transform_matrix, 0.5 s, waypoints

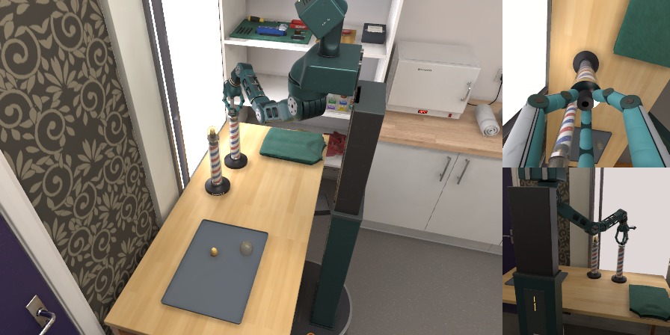R 498 -424 336, 0 0 -100, -96 29 0, 25, tips 0 -22 152, 18 10 152, -18 10 152. Base. Camera -56 1059 1271, 23 -73 -64, -96 -29 -1
matrix: -0.288 -0.958 -0.001 0.498 -0.958 0.288 -0.001 -0.424 0.001 0.000 -1.000 0.336; gripper: 0.025; thumb: 0.000 -0.022 0.152; index: 0.018 0.010 0.152; middle: -0.018 0.010 0.152
base: 0.000 0.000 0.000

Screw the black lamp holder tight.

matrix: 0.560 -0.829 0.004 0.499 -0.829 -0.560 0.000 -0.426 0.003 -0.004 -1.000 0.336; gripper: 0.024; thumb: 0.000 -0.020 0.153; index: 0.016 0.009 0.153; middle: -0.017 0.010 0.153
